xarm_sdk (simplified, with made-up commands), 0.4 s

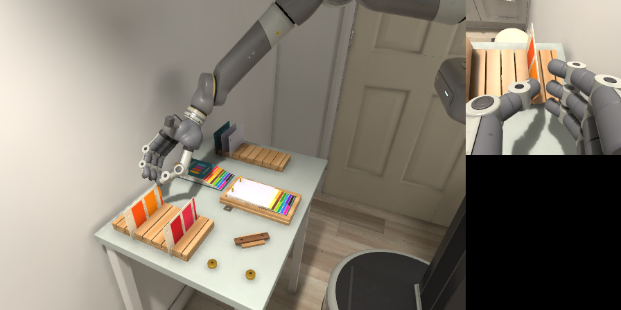R 807 332 122, 30 66 -69, 95 -25 18, 7, tips 0 -16 176, 30 14 178, 0 14 178, -30 14 178. Base. Camera 369 869 599, 32 -79 -53, -93 -37 -1
arm.set_servo_cartesian([806.8, 331.8, 121.8, 165.7, -44.9, 85.3])
arm.set_gripper_position(38)
arm.move_thumb(0.0, -16.3, 175.9)
arm.move_index(30.3, 14.2, 177.9)
arm.move_middle(0.0, 13.9, 178.3)
arm.move_ring(-30.3, 13.8, 178.0)
base.move(0.0, 0.0, 0.0)

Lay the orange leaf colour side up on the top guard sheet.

arm.set_servo_cartesian([805.8, 331.4, 105.2, 165.7, -45.0, 85.2])
arm.set_gripper_position(39)
arm.move_thumb(0.0, -16.2, 176.0)
arm.move_index(30.3, 13.9, 177.9)
arm.move_middle(0.0, 13.8, 178.3)
arm.move_ring(-30.3, 13.9, 177.9)
